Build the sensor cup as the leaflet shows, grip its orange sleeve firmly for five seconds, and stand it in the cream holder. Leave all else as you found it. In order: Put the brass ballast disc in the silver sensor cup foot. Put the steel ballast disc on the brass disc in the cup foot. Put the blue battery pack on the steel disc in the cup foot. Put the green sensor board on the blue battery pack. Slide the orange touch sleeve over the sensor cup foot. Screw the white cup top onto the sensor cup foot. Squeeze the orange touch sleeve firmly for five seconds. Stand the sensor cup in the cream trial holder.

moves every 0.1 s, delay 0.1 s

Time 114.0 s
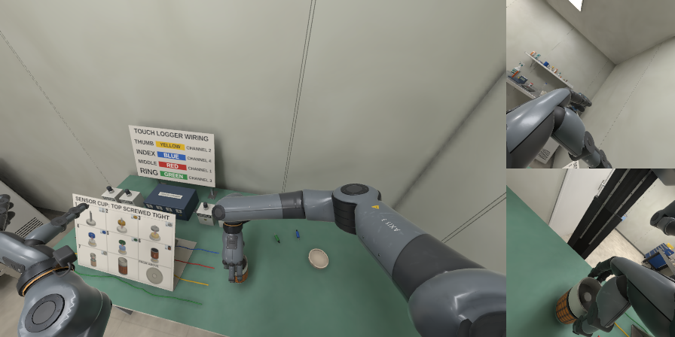C540 R487669318500600500496500400076t517500624i528593625m506593625r487540566e557582312 L392579309475504597590538521096t517513622i529394623m506393625r482393621e435617187

Rt500501500i500498500m500498500
Rt500505500i500495500m500495500
hold
Rt500504500i500495500m500495500
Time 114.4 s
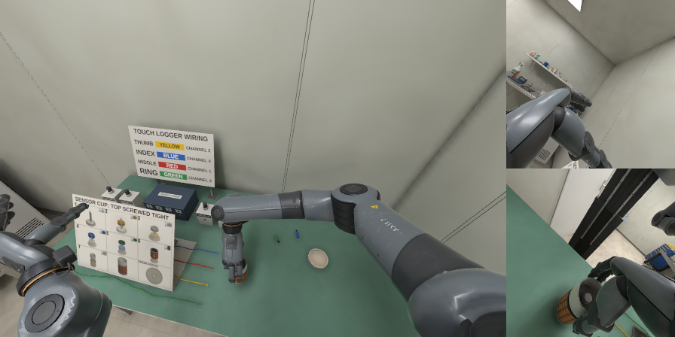C540 R487669318500600500496500400071t517503624i528590625m506590625r487540566e556582312 L392579309475504597590538521096t517513622i529394624m506393625r482393621e435617187

Rt500504500i500495500m500495500
Rt500504500i500495500m500495500
Rt500504500i500495500m500495500
Rt500499500i500499500m500499500
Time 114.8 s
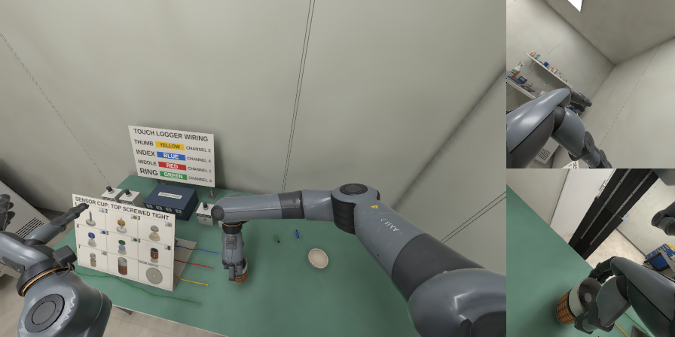C540 R487669318500600500496500400061t517507624i527584625m506585625r487540566e556582312 L392579309475504597590538521096t517513622i529394623m506393625r482393621e435617187

Rt500506500i500497500m500497500
Rt501514499i500494500m500494499r500500497
R500500500500501500500t501521498i499490499m500491498
R500501500500507500500m500491498r500500497
R500502500500514500500t501521498i499488499m500488498r500500497
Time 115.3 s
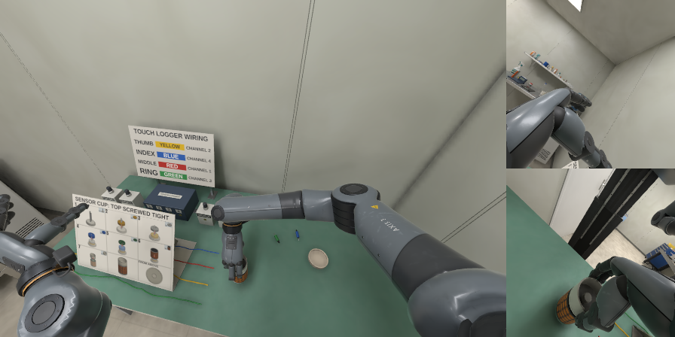C540 R487669318500600500492500400058t517509623i527584624m506584624r487540563e557582312 L392579309475504597590538521096t517513622i529394623m506393625r482393621e435617187

R500502500500528500500r500500497
R500502500500541500500r500500497e537500495
R500502501500544501500r500500497
R500502501500541501500
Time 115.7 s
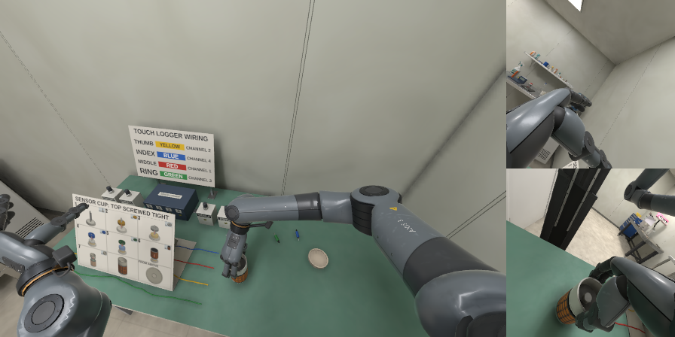C540 R487669318500600500443500418058t516509624i527583624m506583624r487540560e571582310 L392578309476504597590538521096t517513622i529394623m506393625r482393621e434617187

R500502501500536501500e530495492
R500502501500531501500t502521498r500501498
R500502501500527500500
R500502501500525500500
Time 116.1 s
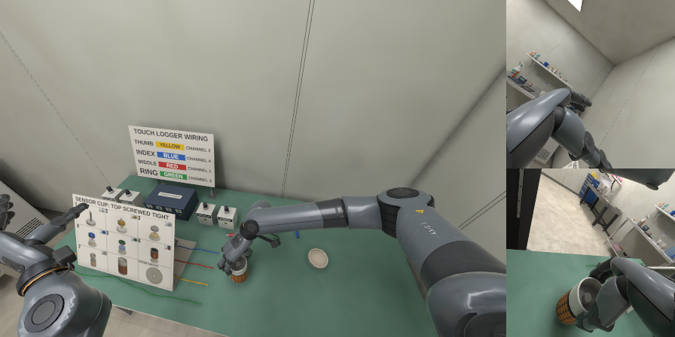C540 R487669318501600500409501458058t517509624i527583624m506583624r487541557e581580307 L392578309475504597590538521096t517513622i529394623m506393625r482393621e435617187

R501502501500525500500m500490499r500501499
R501502501501525501500
R500502501501525501500
R500502500500526500500
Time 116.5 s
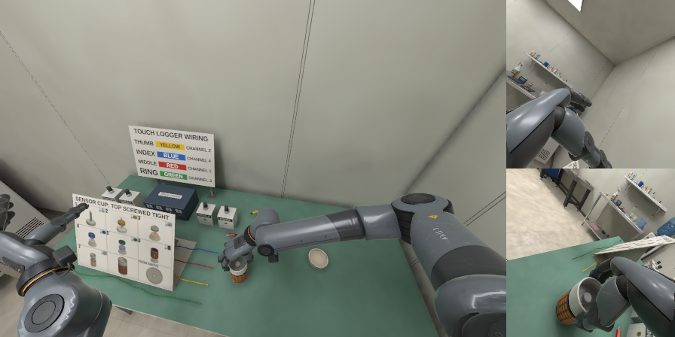C540 R487669318500600500400500490058t517509624i527583624m506583625r487542557e589583302 L392578309475504597590538521096t517513622i529394623m506393625r482393621e435617187

R500502500500528500500
R500502501500530501500
R501501501501531501500
R501501500501531500500
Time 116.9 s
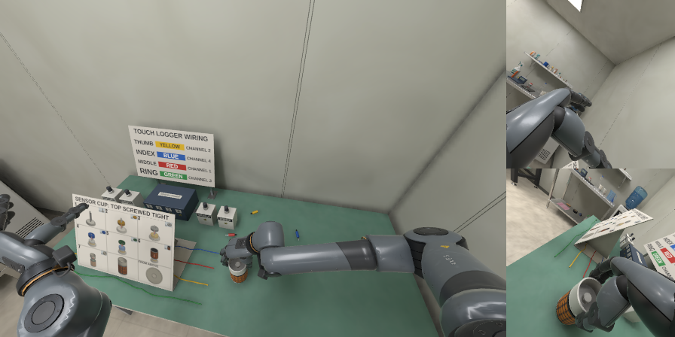C540 R487669318500600499406500534058t517509624i527583624m506583625r487542557e593598288 L392578309475504597590538521096t517513622i529394623m506393625r482393621e435617187

R500502500501532500500
R501502501501534500500e489533466
R501501500500538500500
R501501500500541500500
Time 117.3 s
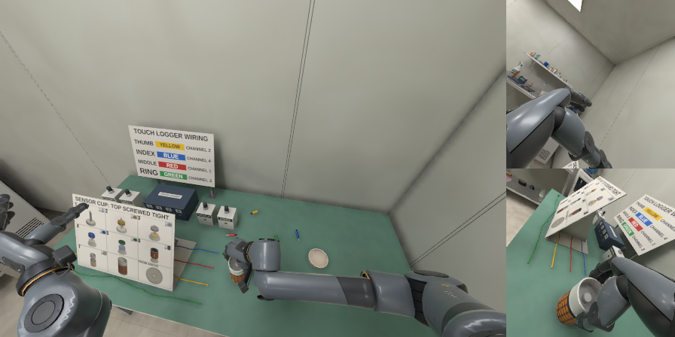C540 R487669319500600499435500576058t516509624i527583624m506583625r487542557e589612273 L392578309475504597590538521096t517513622i529394623m506393625r482393621e435617187

R501501500501545499500e466530468
R501501500501548499500
R501501500501549499500
R501501500501548499500e450517481
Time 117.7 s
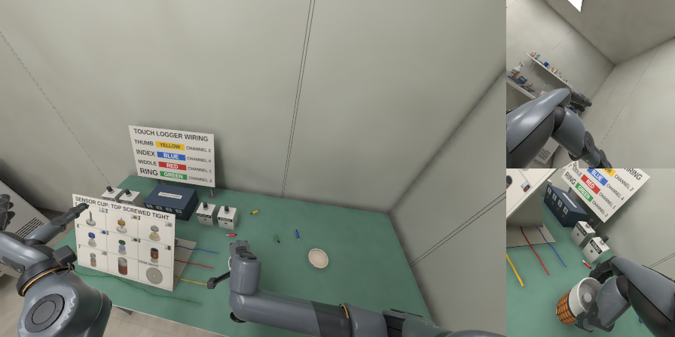C540 R487669319500600500499500600058t516509624i527583624m506583625r487542557e572624260 L392578309475504597590538521096t517513622i529394623m506393625r482393621e435617187

R501501499501547499500
R502501499500544499500
R501500499500543500500e452501492
R501500499501541500500e460497503
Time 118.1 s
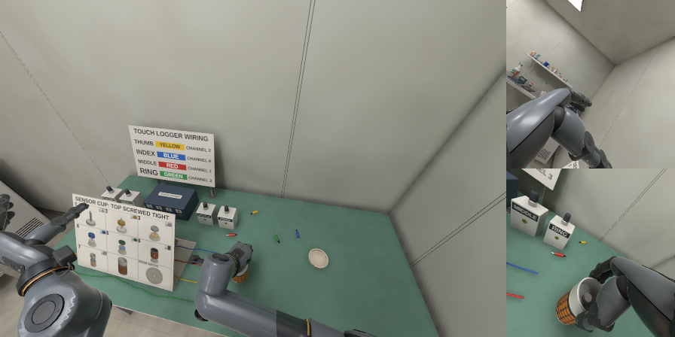C540 R488669318499600500563501578058t516509624i527583624m506583625r487542557e550627254 L392578309475504597590538521096t517513622i529394623m506393625r482393621e435617187

R500500499500527499500
R500500499500510499500e491498505
hold
hold
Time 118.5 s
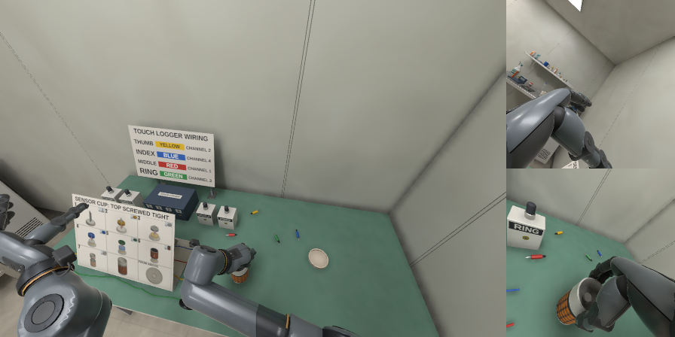C540 R488669318500600500580500560058t516509624i527583625m506583625r487542557e544626256 L392578309475504597590538521096t517513622i529394623m506393625r482393621e435617187

Rt502518498i499491499m500491498r500501500
Rt501508500i500496500m500496500
Rt500499500i500501500m500501500r500499500
Ri500501500m500501500r500499500
Rt500498500i500501500m500501500
Rt500498500i500502500m500502500
Rt500495500i500504500m500504500r500500501
Rt500496500i501505500m500506500r500499505
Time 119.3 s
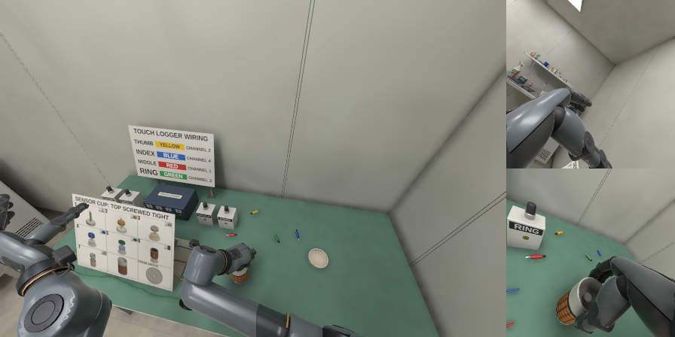C540 R488669318500600500580500560067t516504624i527588625m506588625r487542557e544626256 L392578309475504597590538521096t517513622i529394623m506393625r482393621e435617187

Rm500504500
Ri500501500m500501500r500499505
Rt500498500i500502500m500501500r500499506
R500500500500494500500t500496500i500504500m500504500
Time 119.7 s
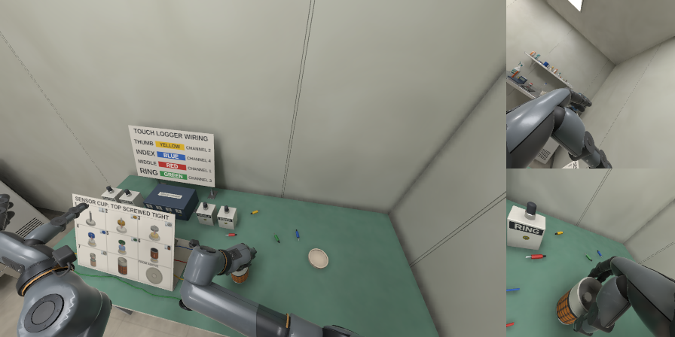C540 R488669318500600500580500560072t516502624i528591625m506591625r487540563e544626256 L392578309475504597590538521096t517513622i529394623m506393625r482393621e435617187

R500499500499485500500
R501499500499473500500
R501500500500461500500
R500500500500455500500e552495513
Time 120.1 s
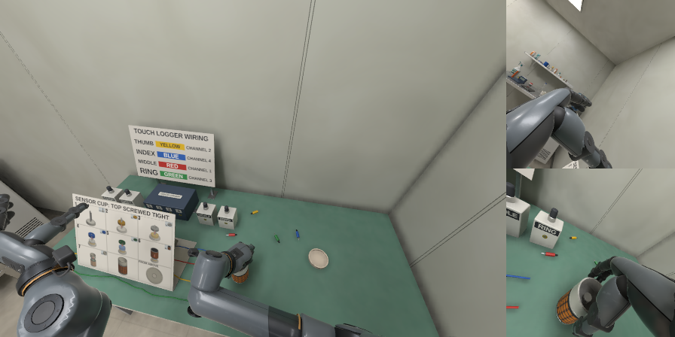C540 R488669318501600500542500591079t516499624i528594625m506595625r487540566e557627258 L392578309476504597590538521096t517513622i529394623m506393625r482393621e435617187

R500500500500454501500
R500500500499454501500
R499500500499454500500e548480521
R499500500500453500500
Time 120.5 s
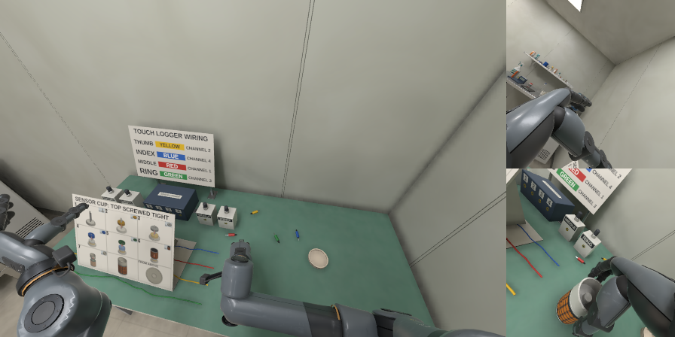C540 R487669318501600500482500598079t516499624i528594625m506595625r487540566e578621266 L392578309476504597590538521096t517513622i529394623m506393625r482393621e435617187

R500500500500454501500
R501500499499456501500e533466530
R501499500499458501500
R500499501499461501500
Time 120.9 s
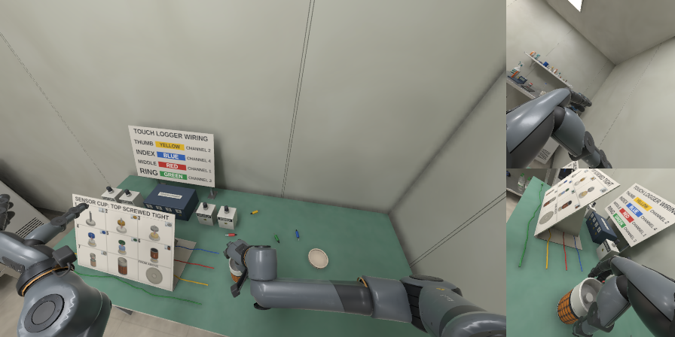C540 R487669318501600500420500559079t516499624i528594625m506595625r487540566e592607279 L392578309475504597590538521096t517513622i529394623m506393625r482393621e434617187

R500499501499464501500t501502500i500498500m500499500
R500499501499467500500t501503500
R500500501499470500500t500501500
R501499501499480501500m500499500
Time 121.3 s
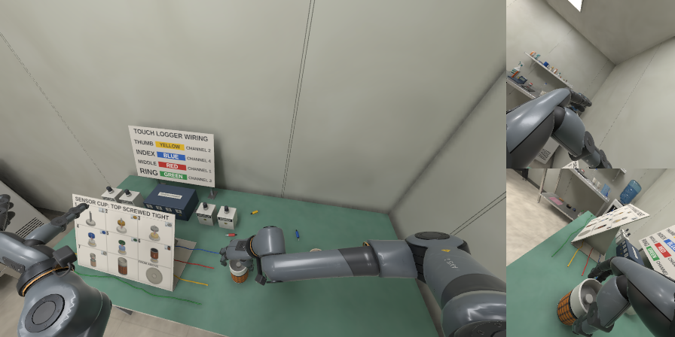C540 R487669317500600501401500516076t517501624i528593625m506594625r487540566e593591294 L392579309475504597590538521096t517513622i529394623m506393625r482393621e435617187

R501499501499492501500
hold
R500500500
Rt500502500i500498500m500499500
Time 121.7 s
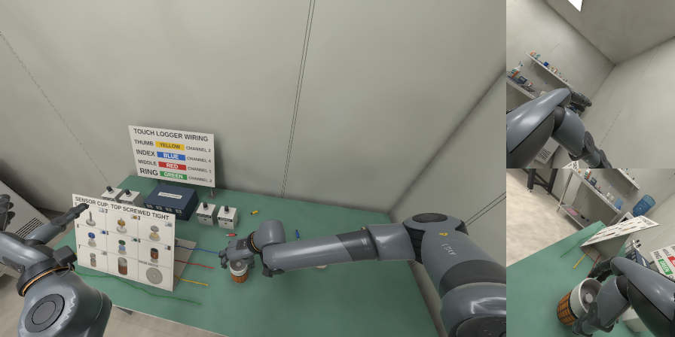C540 R487669318500600500401500512076t517500624i528593625m506594625r487540566e592588297 L392578309475504597590538521096t517513622i529394623m506393625r482393621e435617187

Rt500505500i499494500m500496500
Rm500496500
Rt500505500i499494500m500495500
Rt500505500i499494500m500495500
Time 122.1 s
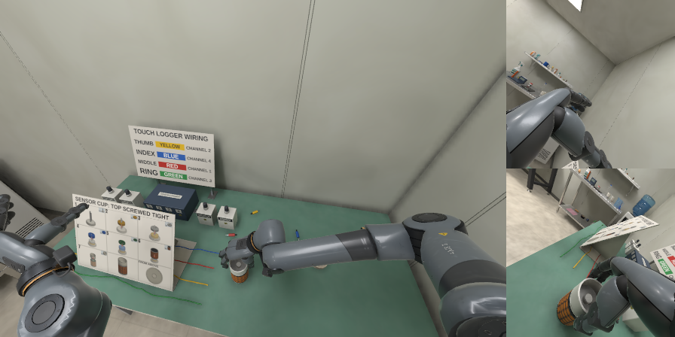C540 R487669318500600500401500512067t517505624i527587625m506589625r487540566e592588297 L392579309475504597590538521096t517513622i529394623m506393625r482393621e435617187

Rt500505500m500495500
Rt500501500i500495500m500495500
Rt500499500i500499500m500495499
Rt500503500i500499500m500499499
Rt501512500i500496500m500497499r500501499
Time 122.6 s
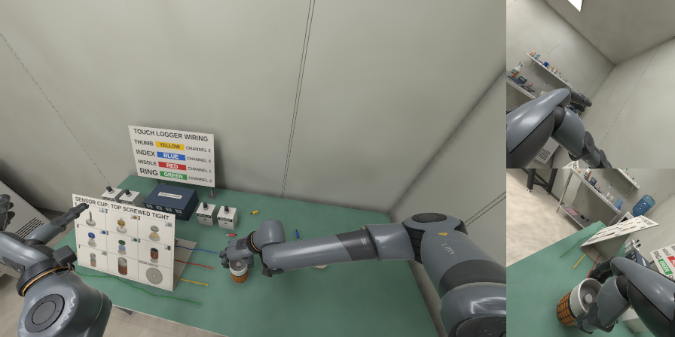C540 R487669318500600500401500512061t517506623i527583625m506584625r487540566e592588297 L392579309475504597590538521096t517513622i529394623m506393625r482393621e435617187

Rt501520499i499492500m500493499r500500497
Rt501522498i499490499m500491499
Rt501521498i499489499m500490499r500500497
R499501500500506500500m500489498r500500497
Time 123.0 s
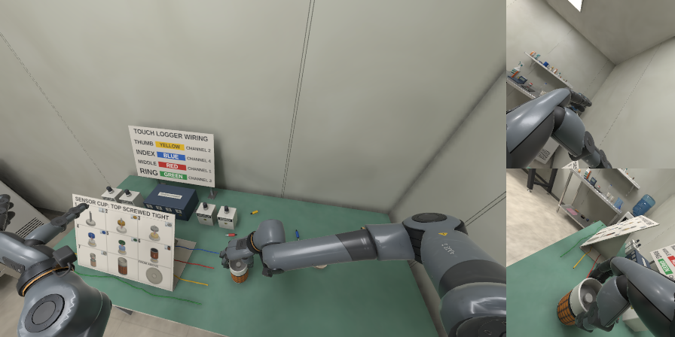C540 R487669318500600500401500512058t516509624i527583625m506584625r487540563e592588297 L392578309475504597590538521096t517513622i529394623m506393625r482393621e435617187

R499502500500514500500i499489499r500500497
R500502500500522499500r500500497
R500502500500528500500
R500502501501532500500t502521498m500490499r500501497e498534467
